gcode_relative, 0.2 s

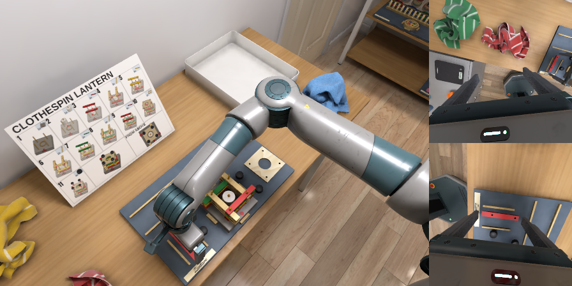R 593 -98 46, 0 0 -100, 92 -40 0, 125. L 677 245 304, 0 0 -100, 0 -100 0, 128. Base. Camera 444 99 898, 18 -52 -83, -93 -37 3

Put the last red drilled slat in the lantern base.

T1 G91 G1 X-0.5 Y-1.1 Z-9.0
